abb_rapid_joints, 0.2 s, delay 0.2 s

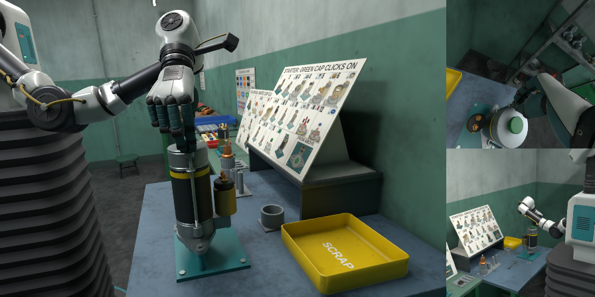R joints 39 20 74 -24 -113 83, 485 -488 252, 2 -2 -100, -27 -96 1, 2, tips 15 37 124, 23 53 125, 7 54 125, -10 40 63, -21 39 56. Torso joints 446. Base. Camera 460 -960 361, 17 95 -25, 98 -20 -7
MoveAbsJ [38.7,20.0,74.2,-24.4,-112.9,83.3], vmax, fine, tool0;
g_MoveTo 1.9;
Set_thumb [15.1,36.6,124.5];
Set_index [23.5,53.0,124.7];
Set_middle [6.8,54.1,125.5];
Set_ring [-10.1,40.4,62.8];
Set_little [-21.2,39.3,56.4];
Set_torso [445.7];
Set_base [0.0,0.0,0.0];

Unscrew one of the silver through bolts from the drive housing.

MoveAbsJ [26.9,27.2,91.9,-9.1,-101.6,59.8], vmax, fine, tool0;
g_MoveTo 0.0;
Set_thumb [15.8,50.0,119.9];
Set_index [22.7,50.5,123.7];
Set_middle [6.3,48.0,122.3];
Set_ring [-10.0,40.4,58.9];
Set_little [-20.9,39.4,53.6];
Set_base [0.0,0.1,0.0];
